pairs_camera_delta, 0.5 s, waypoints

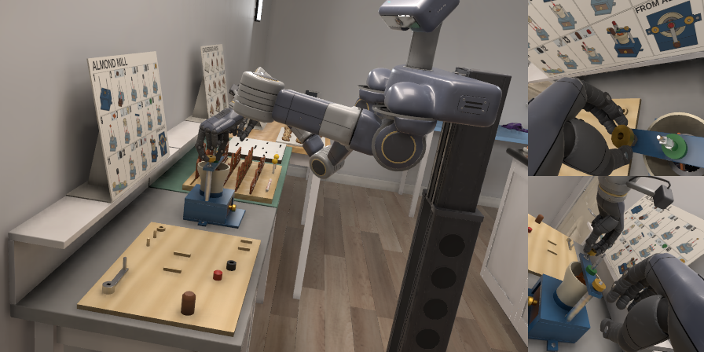R -73 -129 1536, -38 90 -20, -32 -33 -89, 20, tips 15 30 124, 21 64 125, 4 64 125, -12 65 122, -28 67 109. L -145 -55 1333, -15 94 31, 87 -2 49, 20, tips 14 -27 124, 24 -62 126, 6 -61 125, -10 -43 56, -22 -42 51. Base. Camera 549, 13 -95 -29

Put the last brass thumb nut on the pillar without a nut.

R: position x=+0 y=+0 z=+0 rotation rx=+0.1 ry=+0.0 rz=+0.0 grip=+1 thumb thumb_x=+0 thumb_y=+0 thumb_z=+0 index index_x=+0 index_y=+0 index_z=-1 middle middle_x=+0 middle_y=+1 middle_z=-1 ring ring_x=+0 ring_y=+0 ring_z=+0 little little_x=+0 little_y=+1 little_z=+0 | L: position x=-2 y=+8 z=+3 rotation rx=-0.2 ry=+0.7 rz=+0.7 grip=-15 thumb thumb_x=+1 thumb_y=-15 thumb_z=-4 index index_x=-1 index_y=+9 index_z=-3 middle middle_x=+0 middle_y=+6 middle_z=-3 ring ring_x=+0 ring_y=+0 ring_z=+0 little little_x=+1 little_y=+1 little_z=+1 | base forward=+0 left=+0 turn_left=+0.0
